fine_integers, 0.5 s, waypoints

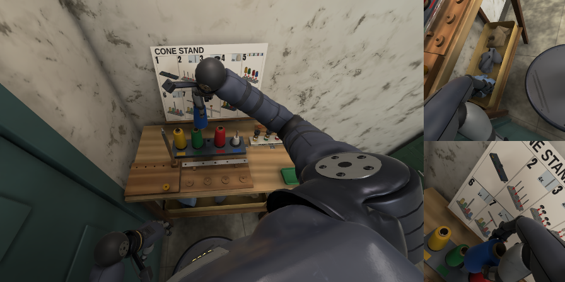R 519 -247 267, 1 0 -100, 95 -31 1, 39, tips 15 20 124, 24 74 125, 6 73 125, -10 43 56, -22 42 51. L 268 97 -22, -13 25 -96, -34 90 28, 96, tips 15 12 123, 21 -106 124, 4 -106 125, -13 -107 122, -28 -104 102. Base. Head -33 52. Camera 114 -40 662, 52 -33 -79, -54 -84 0
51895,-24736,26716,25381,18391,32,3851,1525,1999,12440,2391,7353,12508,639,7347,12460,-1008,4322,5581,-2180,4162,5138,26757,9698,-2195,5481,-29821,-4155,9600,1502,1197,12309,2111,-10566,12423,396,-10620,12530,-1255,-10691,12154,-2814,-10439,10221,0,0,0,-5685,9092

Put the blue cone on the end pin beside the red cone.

46150,-40052,21319,28238,13790,-9,2406,1685,3710,12113,2284,6439,12317,628,6637,12270,-1021,4353,5555,-2109,4073,5221,26735,9704,-2159,5482,-29827,-4163,9600,1500,1195,12310,2112,-10563,12425,394,-10616,12531,-1257,-10692,12153,-2815,-10437,10222,-1,-3,2,-5658,9100
